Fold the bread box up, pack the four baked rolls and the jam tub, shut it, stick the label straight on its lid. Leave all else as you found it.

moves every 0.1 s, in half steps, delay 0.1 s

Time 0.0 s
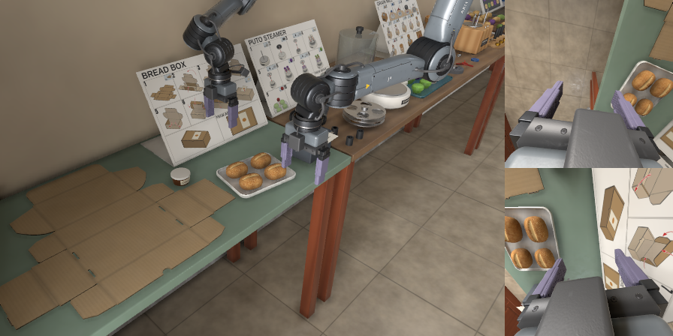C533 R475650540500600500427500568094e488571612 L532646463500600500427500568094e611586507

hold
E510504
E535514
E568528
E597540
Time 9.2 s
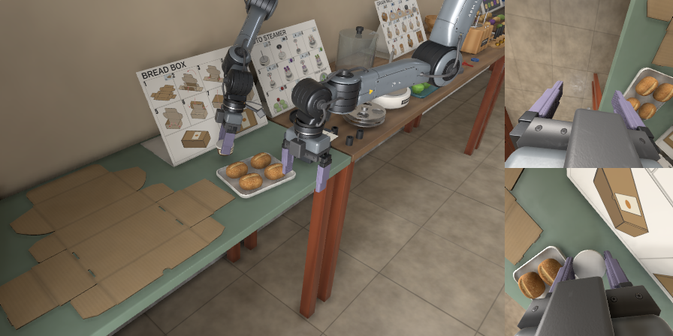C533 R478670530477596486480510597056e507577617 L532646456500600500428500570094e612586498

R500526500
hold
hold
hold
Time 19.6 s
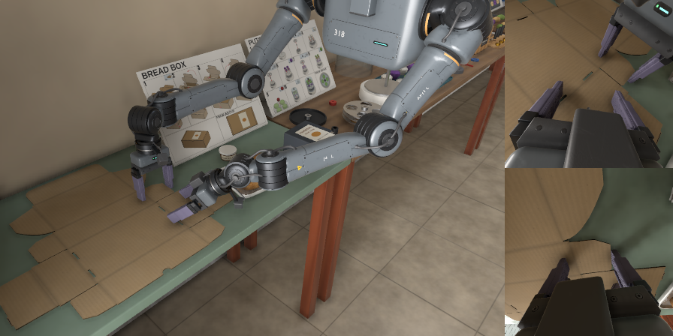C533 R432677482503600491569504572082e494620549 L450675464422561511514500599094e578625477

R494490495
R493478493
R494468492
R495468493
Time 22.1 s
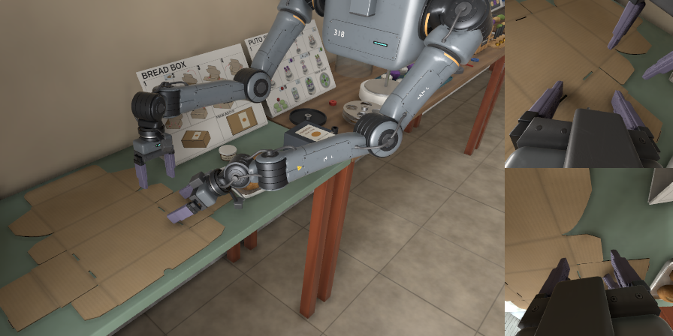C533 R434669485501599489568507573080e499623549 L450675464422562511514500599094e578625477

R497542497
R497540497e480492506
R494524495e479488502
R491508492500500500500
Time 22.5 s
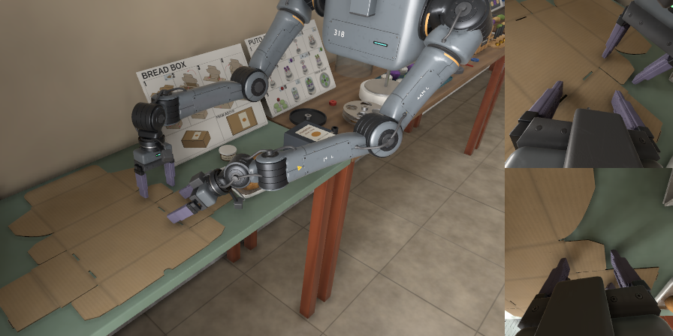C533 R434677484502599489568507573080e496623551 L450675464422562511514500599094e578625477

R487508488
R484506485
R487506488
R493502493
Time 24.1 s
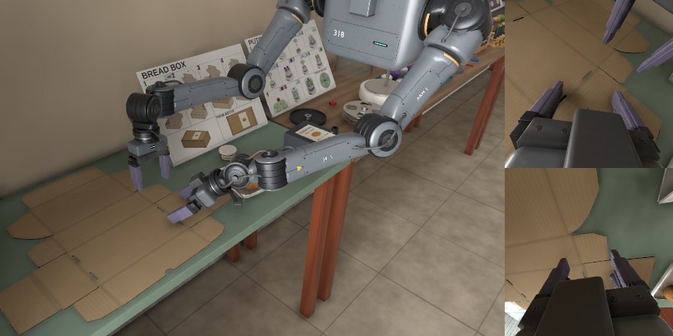C533 R432669483501599489568507573080e496621549 L450675464422562511514500599094e578625477

hold
R500500500
hold
hold
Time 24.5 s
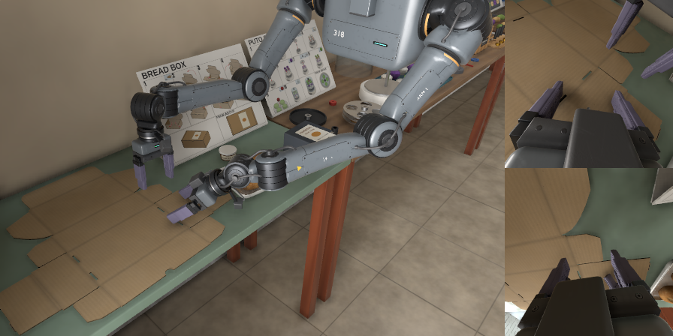C533 R434669484501599489568507573080e498622549 L450675464422562511514500599094e578625477

R501500501500498500500
R500500500500496500500
R500516500500496500500
R499534499
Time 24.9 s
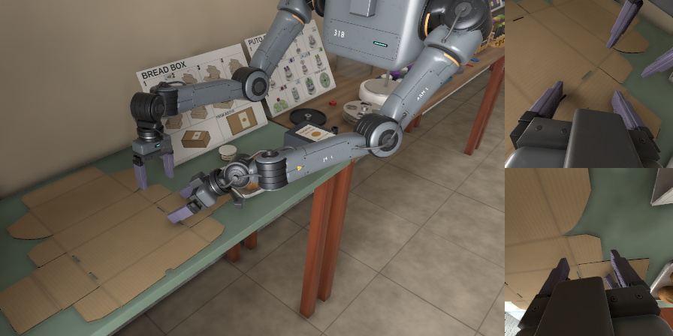C533 R433669484501599489567507574080e498622549 L450675464422562511514500599094e578625477

R499544499
R497540497
R495524493
R493508490
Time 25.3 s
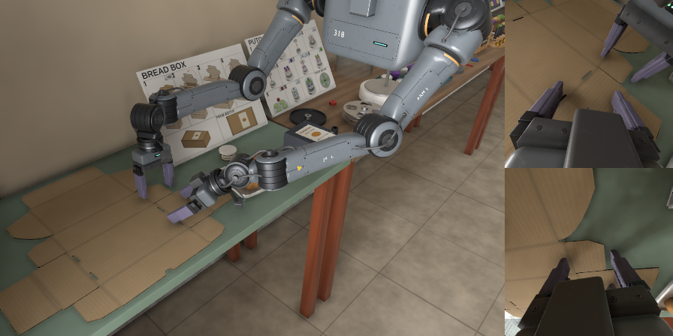C533 R433677483501599489566507575080e495622551 L450675464422562511514500599094e578625477

R488508486
R485506481
hold
R493504490
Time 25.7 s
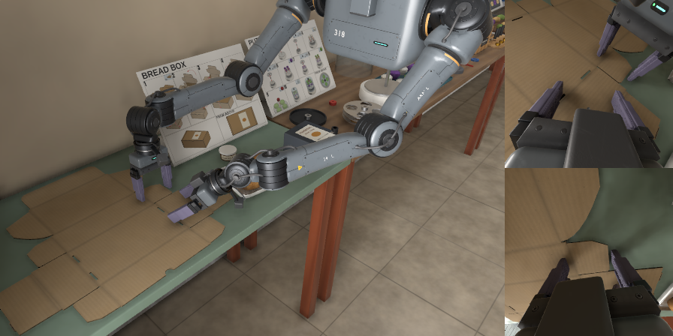C533 R431677481503600491567504574081e492617549 L451675464422561511514500599094e578625477

R495492493
R494480492
R493468490
R494468492499500501500
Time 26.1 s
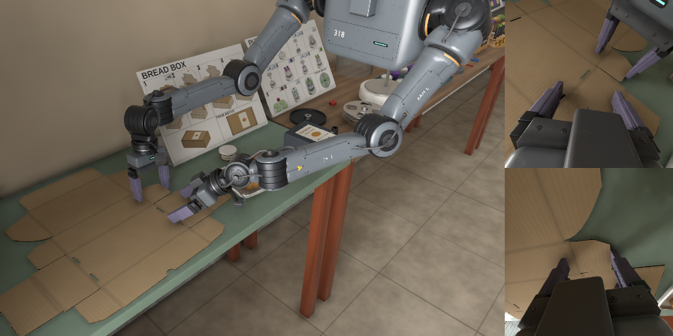C533 R430675480502599490566506575080e492617548 L450675464422561511514500599094e578625477

R494470492502500504500
R494474492
R497486494503500503500
R504498501
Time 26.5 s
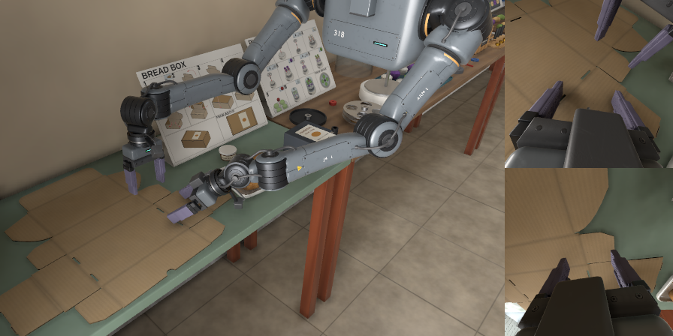C533 R428669478500600490566507575080e491615546 L450675464422562511514500599094e578625477

R521506522497500497500
R535512538494500495500
R528512531498500496500
hold
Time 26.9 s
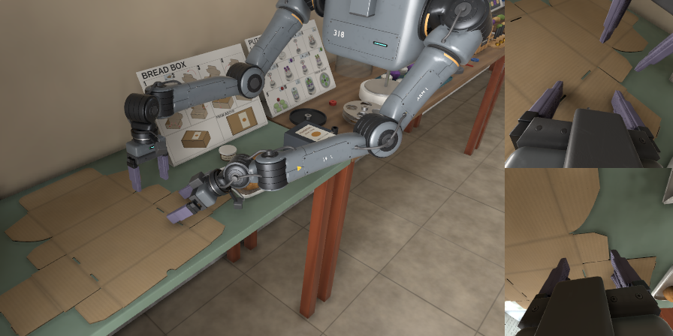C533 R432669482501599489566508574080e496620548 L450675464422562511514500599094e578625477

R499500501
R500500503
hold
hold
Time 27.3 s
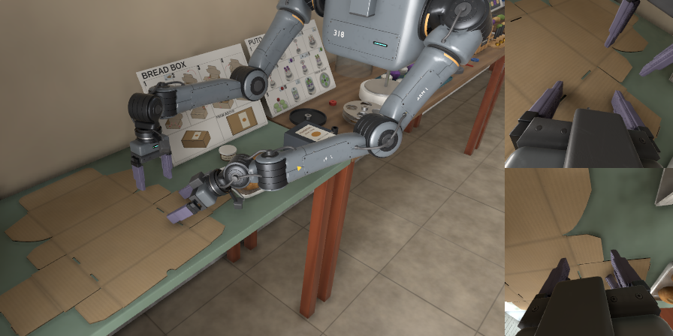C533 R433669483502599489566507575080e497622549 L450675464422562511514500599094e578625477

R501500501500498500500
R500500500500496500500
R500516500
R499534499e485494508
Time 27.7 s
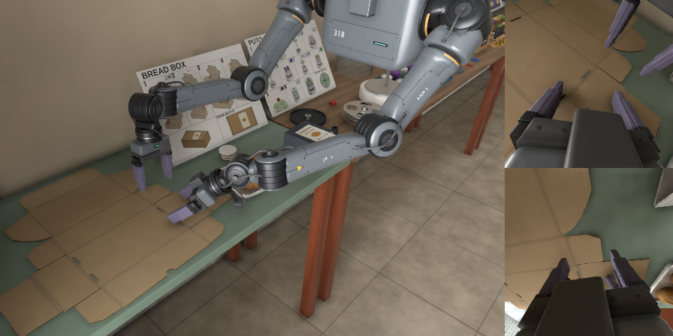C533 R433669483502599489565507576080e497621549 L450675464422562511514500599094e578625477

R499542499
R498538496
R494524492
R492508488
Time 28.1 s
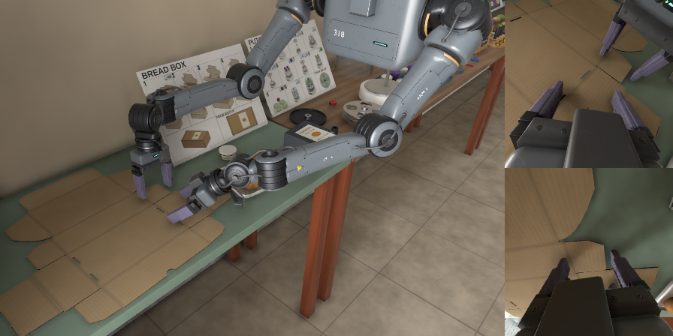C533 R432677482502599489565507576080e494620550 L450675464422562511514500599094e578625477

R488508483
R484506479
hold
R494504492
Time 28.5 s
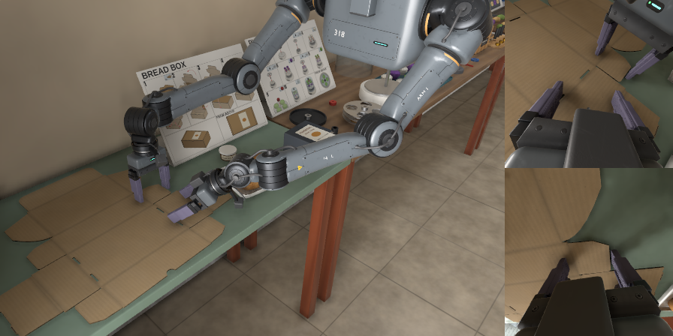C533 R430677480504600492565504576082e490615548 L450675464422561511514500599094e578625477

R494492492
R494478489
R492468488
R494468489499500504500
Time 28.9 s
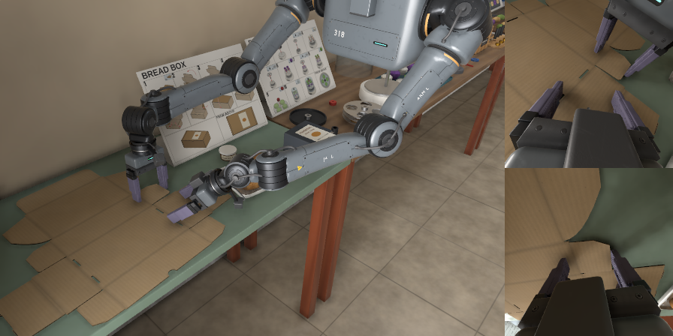C533 R429675479503600491565505576080e490615547 L450675464422561511514500599094e578625477

R494470492502500504500
R494474492502500504500
R497486494
R504498501
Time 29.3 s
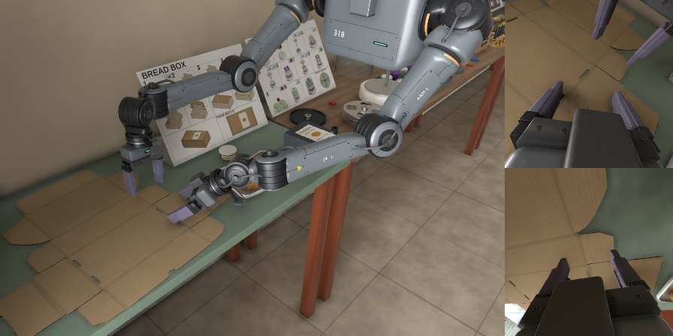C533 R427668477500600491565507576080e489613546 L450675464422562511514500599094e578625477

R522506523500500497500
R536512541497498494500
R528512534
hold
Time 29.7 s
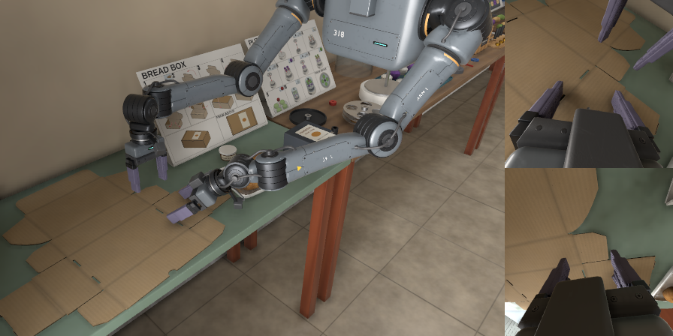C533 R431669481501599489565507576080e494619548 L450675464422562511514500599094e578625477

hold
hold
hold
hold
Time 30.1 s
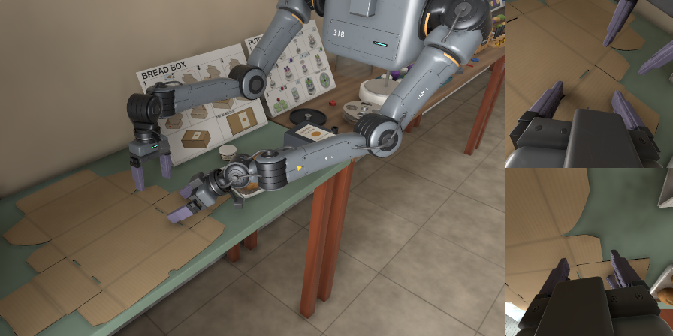C533 R432669482502599489564507576080e496620548 L450675464422562511514500599094e578625477

R499512499512506514500 L506518503
R494522497522508526500 L507520501
R497528497518504519500
R500528500
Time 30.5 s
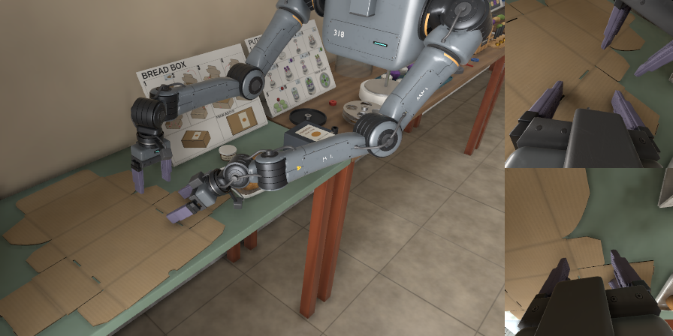C533 R431672482492600498566507575080e494620550 L450675464422561511514500599094e578625477

R500528500
R500526500
R498516496
R497508492
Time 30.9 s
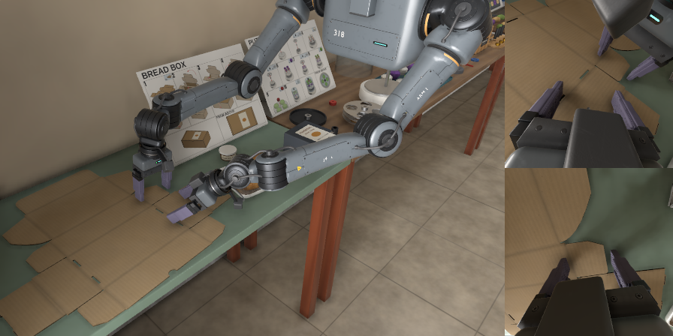C533 R431677482489599501566507574080e492619551 L450675464422561511514500599094e578625477

R492508488
R490506485 L507520501
R490506485496502504507
R494504492
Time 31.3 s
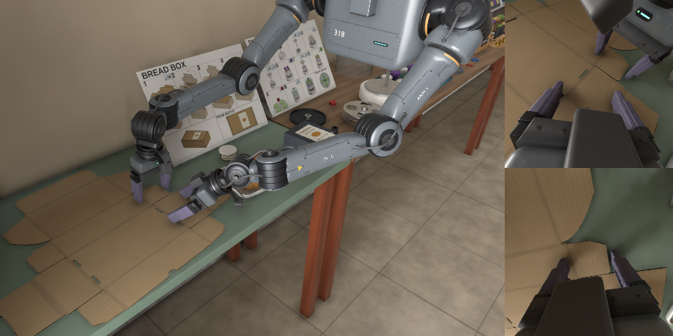C533 R430677480491600503566504575081e490615548 L450675464422561511514500599094e578625477

R497492494
R497480492
R495468490e494492497
R494466489
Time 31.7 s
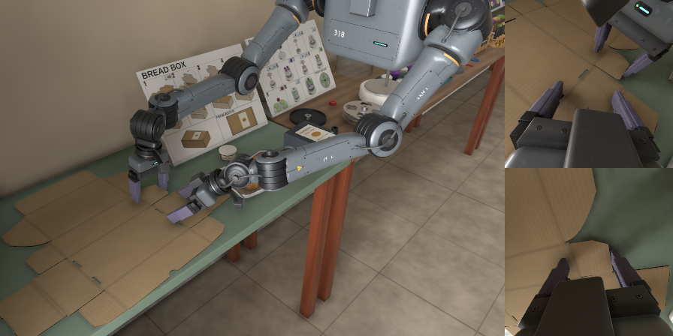C533 R429676480489599502567506574081e490615548 L450675464422561511514500599094e578625477

R492466485499500501500
R492470485
R495480487
R498492493
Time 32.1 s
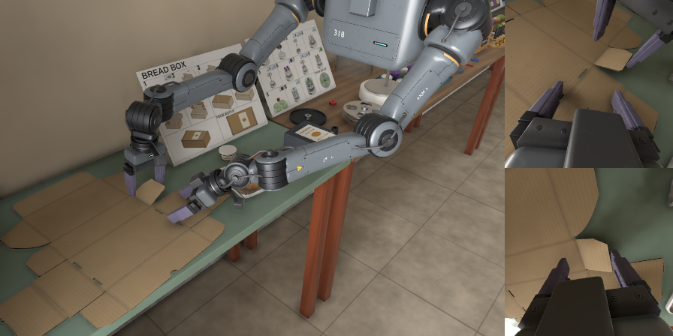C533 R427669477489599502566506575081e488612546 L450675464422561511514500599094e578625477

hold
hold
R497492492500500503510
R494484486
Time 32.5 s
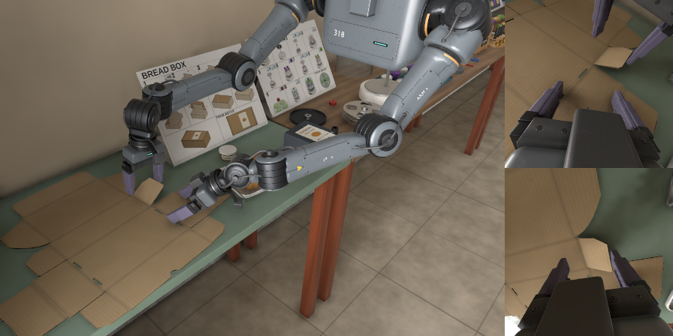C533 R427668477489599502566506574080e488611546 L450675464422561511514500599094e578625477

R492486488
R501498499
R524510525497500500500
R543516548497500497490
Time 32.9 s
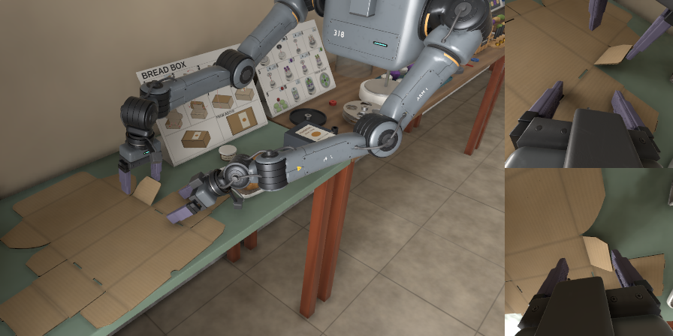C533 R425665475488599502566506575090e487609544 L450675464422561511514500599094e578625477

R533514541
R512506517
hold
hold
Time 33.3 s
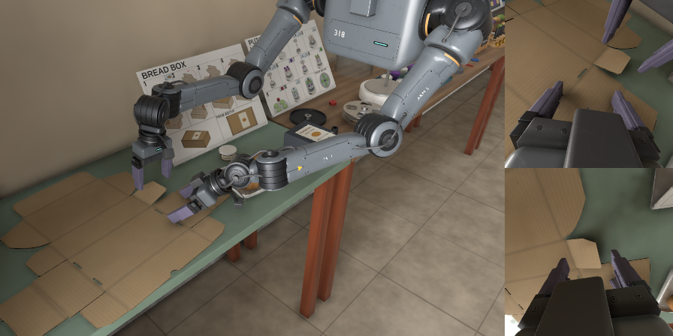C533 R431668482488599501566507575080e493620550 L450675464422561511514500599094e578625477

hold
hold
hold
hold
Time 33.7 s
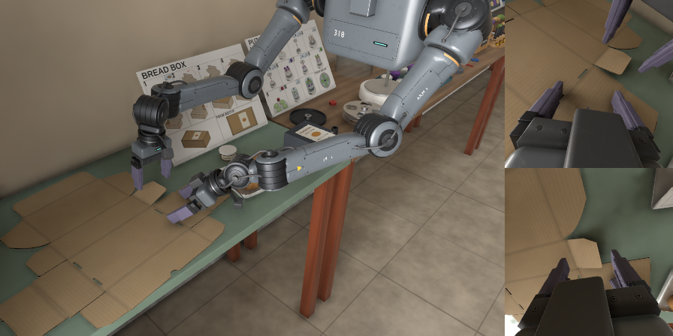C533 R431668482489599501566507575080e493619550 L450675464422561511514500599094e578625477

hold
R498534496488492510500
R497560489478484518500
R500546492483488512500
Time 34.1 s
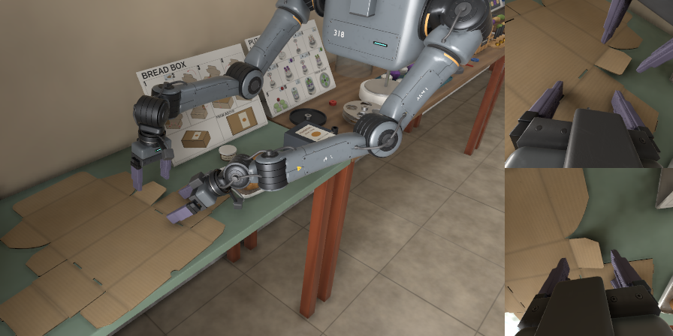C533 R430670481485599497564512576080e494621552 L450675463422561511514500599094e578625477

R495514487
R488502483
R487498482
R490482485
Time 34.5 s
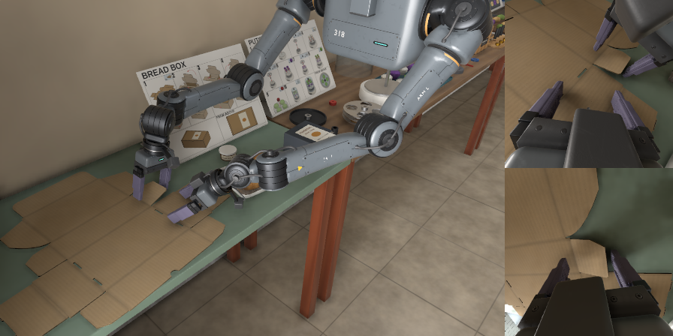C533 R429675478481598489559520578081e493623555 L451675464422561511514500599093e578625477

R490464485499500504500
R484450477492500512500
R479446470488502519485
R478456471489504520500
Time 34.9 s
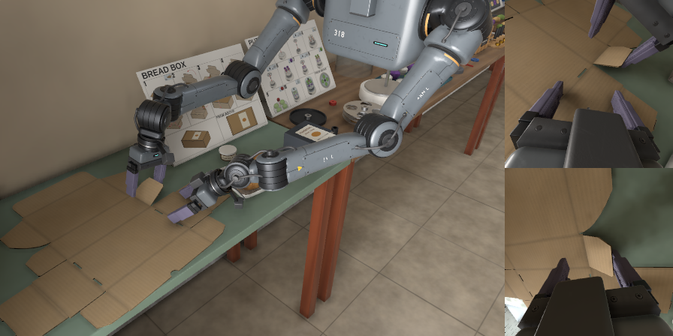C533 R426668474477597487558524577081e491620553 L451675464422561511514499599093e578625477

R478468471491504519466
R479482472487504523500
R481494471480504528500e480506536
R479516467488504522500e478486512
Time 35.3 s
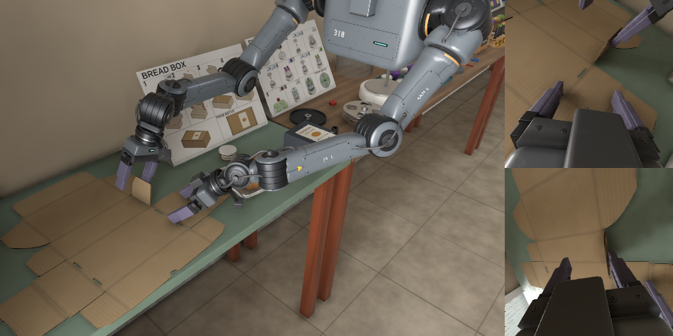C533 R421661468461590480556540573064e488619555 L450675464422561511514499599093e578625477

R473534461499504513500
R473546461502504507500 L506520500
R479552472503504506500
R490534488
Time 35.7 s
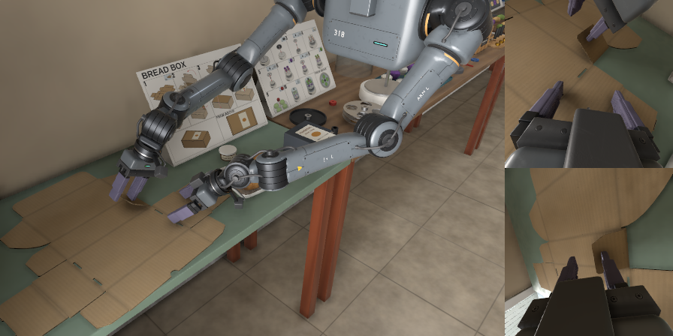C533 R415667460450584478553549569047e485613551 L450675464422561511514499599093e578625477

R498510496
hold
R504500504
R519480523498496493500
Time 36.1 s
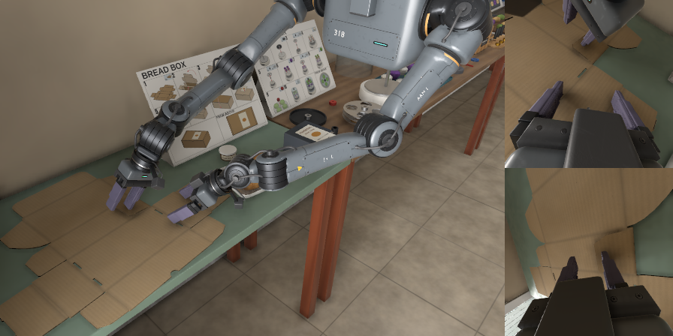C533 R414671458449584479553549569047e486610547 L450675464422561511514499599094e578625477

R537460545501494487500
R539464558511496483500
R539482555522498479500
R531500540532502486500
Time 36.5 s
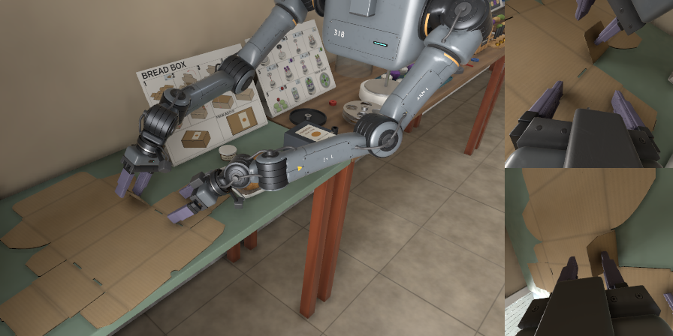C533 R420665466457588480554543572047e487618556 L450675464422561511514499599094e578625477

R524512527542506498500
R519516521547508508500
R513516518543510513460
R508508512527508509460
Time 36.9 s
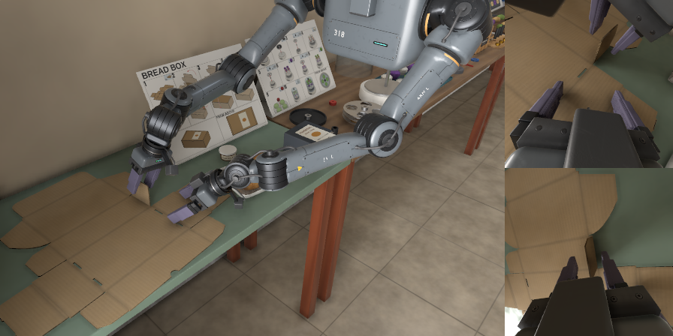C533 R425666473459591508558520579047e487614549 L450675464422561511514499599093e578625477

R504500504509502503460
hold
R500502503501500499500
R500502500501500499466
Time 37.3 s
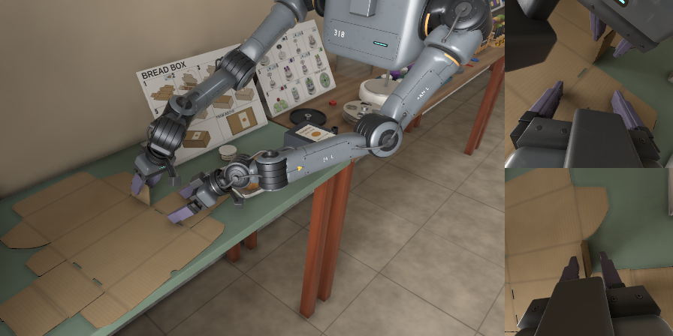C533 R426667474456588520560513579034e487610545 L450675464422561511514499599094e578625477

R501502499500500500500
hold
hold
hold
L524496498
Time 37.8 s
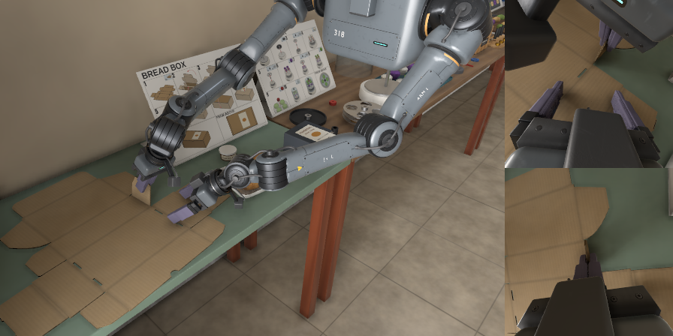C533 R426667474456588520560512579006e487609545 L450675464422561511514499599094e578625477

R500500500500496500500 L541472494
R489500498501482499500 L545450493
R471500493501466499500 L539446493499498499460
R461500492503460500500e478486512 L538460491494494495460
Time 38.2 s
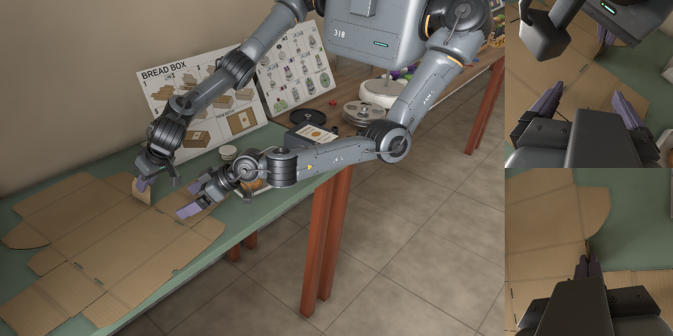C533 R425667474455588518555511583006e487610545 L457669463423563511514500599094e585629476

R466498490504458498500 L539476490491490489460
R475500488504458498500 L541484489490488488500
R481500485503458500500 L541484489490488488460
R487500488503458500500 L541486489490488488460
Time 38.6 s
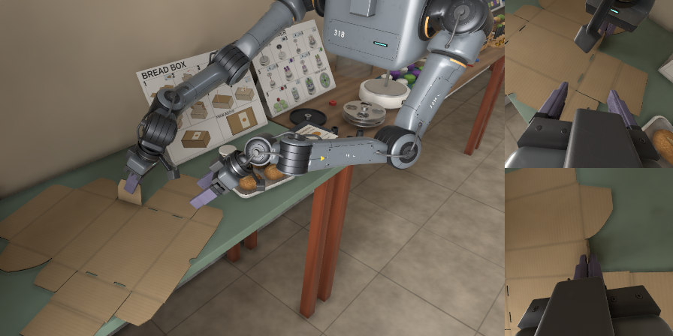C533 R418667472452588505527509596006e482607548 L466663461427568502507505600069e592633476

R491500486503458500500 L539486490490488488460
R494500480503458500500 L539486490490488488460
R492498471503458500500 L539484490490488488460
R490500461503458500500 L541484489490488488473
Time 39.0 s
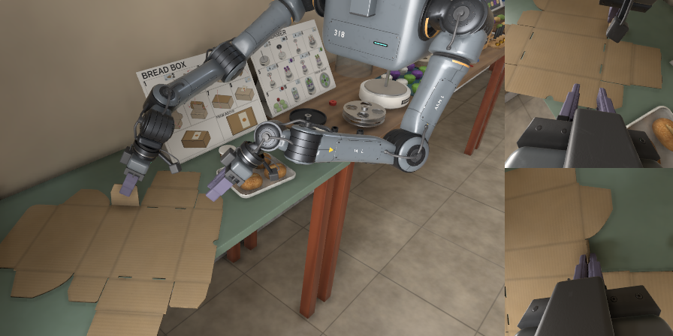C533 R416667468453588492494506600006e479606550 L475659459434574490499513599027e597635476

R491500454504458501500 L539486487490488488500
R500500453504460501500 L539486487490488488500
R507498457504460501500 L541484489490486488500
R516500463503458503500 L542484490488486486500
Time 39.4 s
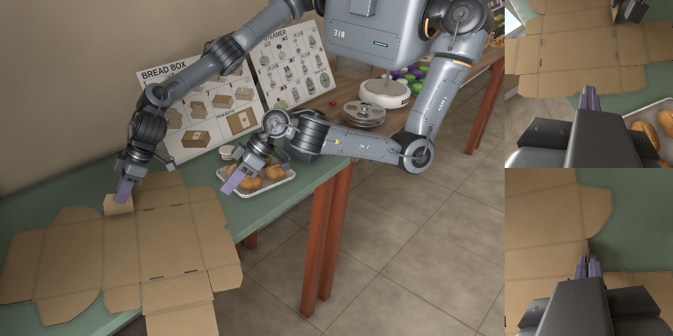C533 R414667459457588480463503593006e479598544 L484656456442578478491521597000e600636475

R527500465501458501500 L541484491488488486500
R537500472501458501500 L541482491490488488500
R542500476501462501500 L538486491491488489500
R525502488501478501500 L524492495494492492500
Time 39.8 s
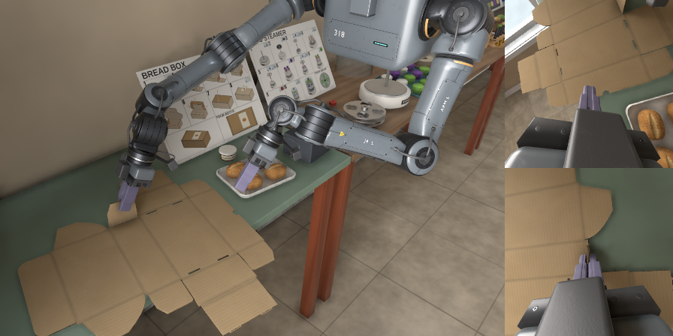C533 R420667451465588469435501576006e480596541 L493652454453581466484531594000e602636474

R507500495501492501540
R500500500500498500540
R500500500500500500540
R501500501500500500540
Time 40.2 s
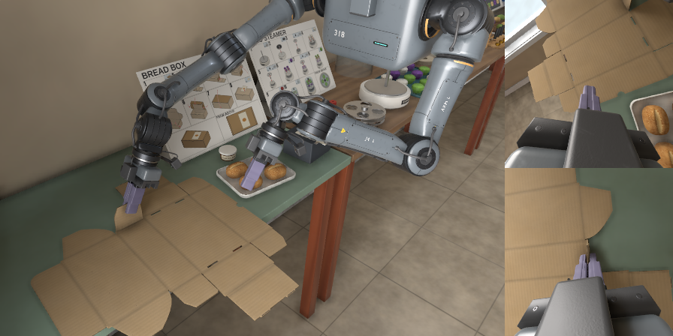C533 R423667449467588466427500569006e480597542 L496651453457582462482534592000e603636473

R500500500500500500540
R500500500500500500533
hold
hold
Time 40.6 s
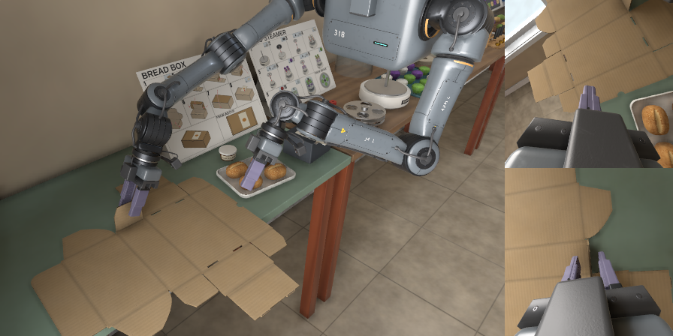C533 R423667449467588466427500569043e480597542 L496651454457582462482534592000e603636473

R502496504 L500506500
R511468524500500497500e476506532 L500530500
R523442546503500494533e465514558 L500554500
R534456567508500491500e475522556 L500556500
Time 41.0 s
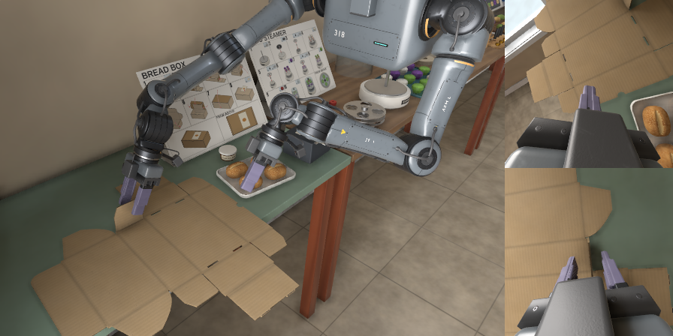C533 R425664451468588466427500569047e478597546 L496653453457582462482534592000e604636472

R544484579512500487500 L500544500
R554512586515500481500 L503534500
R558528587515498478500 L500526500
R548526569513498483500e492508526 L499518501
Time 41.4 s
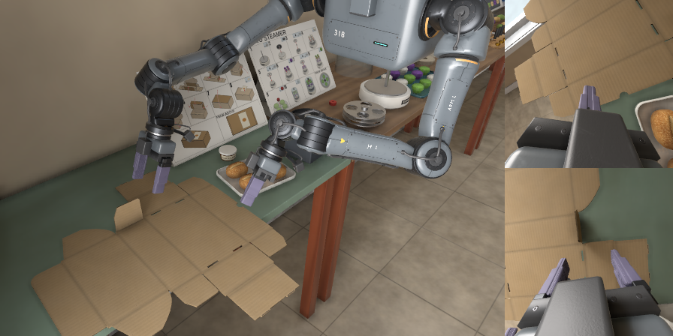C533 R434659467476593473427502569080e474604557 L497664453457582462482534592000e607634466

R534518548511500485500e467468527 L499512501
R529514543509500487500e457450529 L499510499
R526516546511500488500e466458528 L499510499
R538522557512500484500e470462532 L501514501
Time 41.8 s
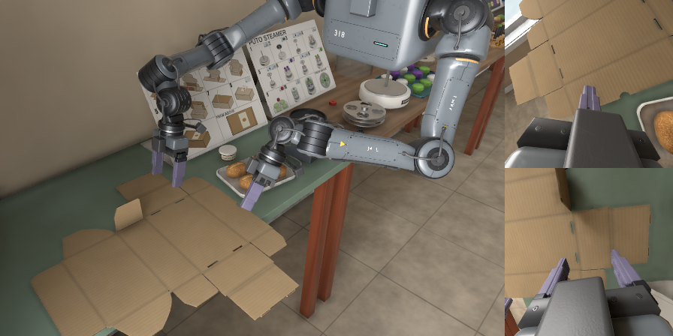C533 R443663480487597480427504568080e469600564 L496667453457582462482534592000e608633464

R555530576515498478500e469462542 L503518500
R547524570513498483500e476472538 L500516500
R521512536508500491500e491488516
R506502508e499496501
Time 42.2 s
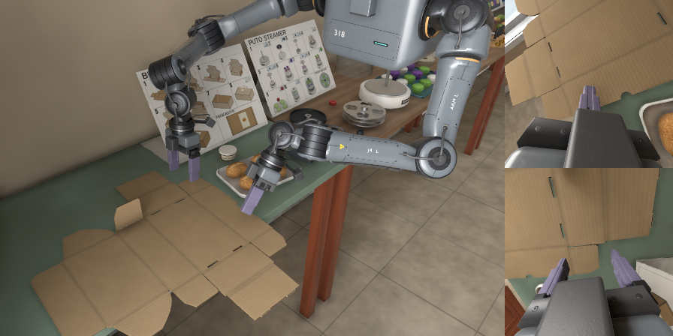C533 R452669494498599489427506568080e463593572 L496671453457582462482534592000e608633463

hold
hold
hold
hold
